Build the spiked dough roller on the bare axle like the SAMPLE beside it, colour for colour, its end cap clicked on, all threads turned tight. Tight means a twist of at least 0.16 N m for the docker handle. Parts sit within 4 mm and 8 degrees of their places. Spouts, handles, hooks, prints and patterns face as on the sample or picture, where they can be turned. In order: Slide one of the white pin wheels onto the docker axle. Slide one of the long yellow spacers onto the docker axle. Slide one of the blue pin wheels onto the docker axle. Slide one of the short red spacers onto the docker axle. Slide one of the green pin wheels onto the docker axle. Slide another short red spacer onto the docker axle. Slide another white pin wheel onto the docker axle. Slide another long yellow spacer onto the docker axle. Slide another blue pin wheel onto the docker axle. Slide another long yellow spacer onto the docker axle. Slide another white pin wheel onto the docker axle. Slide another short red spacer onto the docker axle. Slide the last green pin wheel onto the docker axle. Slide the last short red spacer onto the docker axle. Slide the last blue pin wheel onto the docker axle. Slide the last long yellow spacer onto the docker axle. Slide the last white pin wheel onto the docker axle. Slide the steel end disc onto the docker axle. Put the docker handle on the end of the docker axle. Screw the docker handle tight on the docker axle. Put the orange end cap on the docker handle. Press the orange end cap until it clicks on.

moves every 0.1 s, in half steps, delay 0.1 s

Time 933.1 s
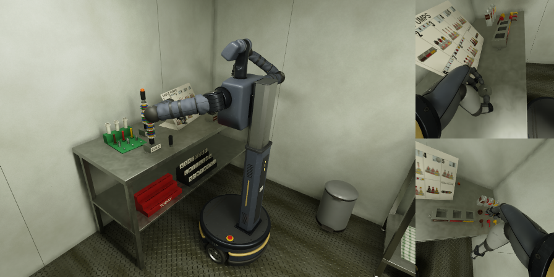C528 R559611727500600500462500592096t515488623i521606624m504606625r487607622l472604602e635607707 L462678656537593499495500400018t517476607i517431608m506455562r490458556l478458551e430624556

L453426451500512500500t501486495i502513494
L449426450500512500500t501485494i502514493
L447428447499514498500
L447430447499514498500
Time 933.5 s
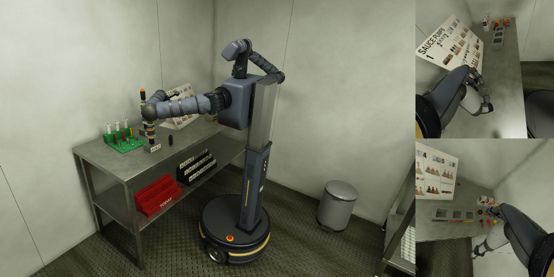C528 R559611727500600500462500592096t515488623i521606624m504606625r487607622l472604602e635607707 L452661645537593495486500401018t517476607i517431608m506455562r490457556l478458551e429617545

L445432449498512500500e503472474
L443436448498512500500e503468474
Re500500500 L439438447500512500500
L437442447500512500500
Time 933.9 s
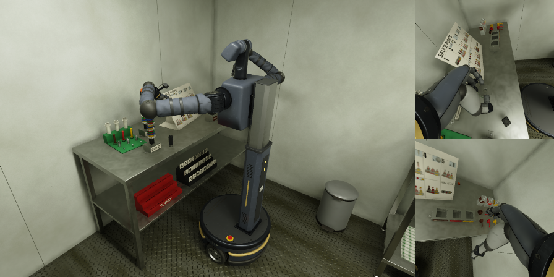C528 R559611727500600500462500592096t515488623i521606624m504606625r487607622l472604602e635608708 L439647633536593491477500403018t517476607i517431608m506455562r490457556l478458551e430611538

L434446444498512500500
L430458443498512500500
L424468441498510500500
L422484441498510500500
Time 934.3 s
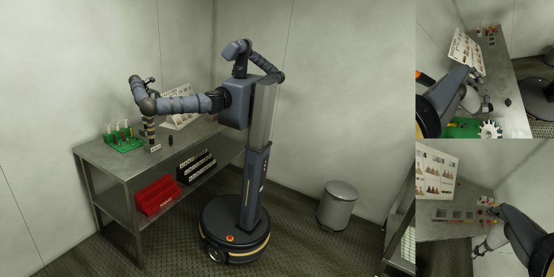C528 R559611727500600500462500592096t515488623i521606624m504606625r487607622l472604602e635607707 L424635620536593488468500405018t517476607i517431608m506455562r490457556l478458551e431607535

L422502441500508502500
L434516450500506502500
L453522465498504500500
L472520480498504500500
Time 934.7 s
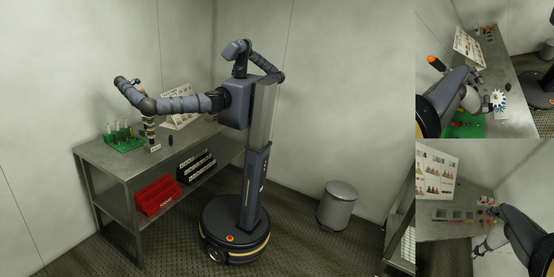C528 R559611727500600500462500592096t515488623i521606624m504606625r487607622l472604602e635607707 L408636608535593486463500407018t517476607i517431608m506455562r490457556l478458551e431607536

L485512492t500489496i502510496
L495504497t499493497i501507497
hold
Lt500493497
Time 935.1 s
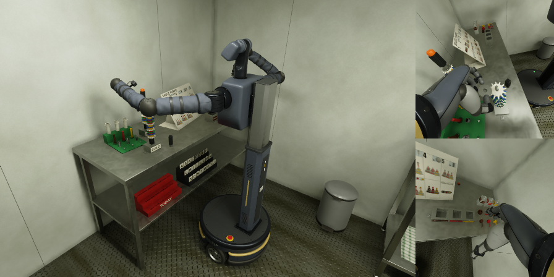C528 R559611727500600500462500592096t515488623i521606624m504606625r487607622l472604602e635607707 L405638606535592485462500408018t517476607i517431608m506455562r490457556l478458551e430608537

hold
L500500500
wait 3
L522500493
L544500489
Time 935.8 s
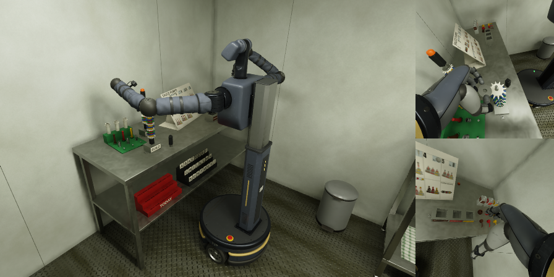C528 R559611727500600500462500592096t515488623i521606624m504606625r487607622l472604602e635607707 L405638606535593485462500408018t516476607i517431608m506455562r490457556l478458551e430608537

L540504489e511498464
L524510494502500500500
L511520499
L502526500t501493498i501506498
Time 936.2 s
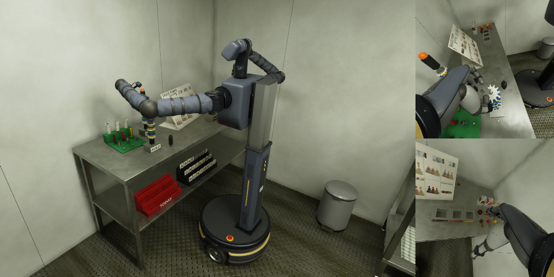C528 R559611727500600500462500592096t515488623i521606624m504606625r487607622l472604602e635607707 L413639604534593486462500408013t516472605i518435606m506455562r490457556l478458551e432608530

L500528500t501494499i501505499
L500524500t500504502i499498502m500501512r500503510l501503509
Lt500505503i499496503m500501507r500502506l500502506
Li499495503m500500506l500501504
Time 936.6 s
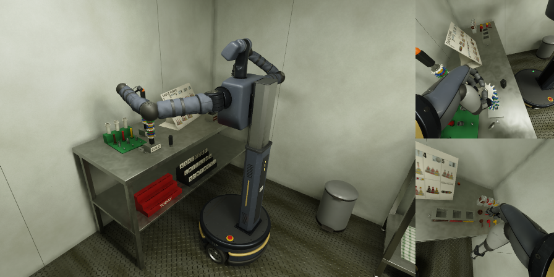C528 R559611727500600500462500592096t515488623i521606624m504606625r487607622l472604602e635607707 L413645604535593486462500408003t517466604i519440605m506456565r490458558l479459552e433611529

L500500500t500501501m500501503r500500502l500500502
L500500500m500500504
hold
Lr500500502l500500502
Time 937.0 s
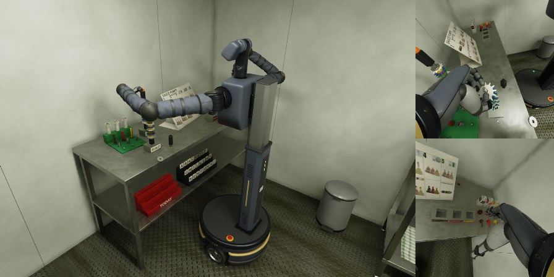C528 R559611727500600500462500592096t515488623i521606624m504606625r487607622l472604602e635607707 L413646604534593486462500408010t517471606i518435608m506457573r490460564l478461558e433611529

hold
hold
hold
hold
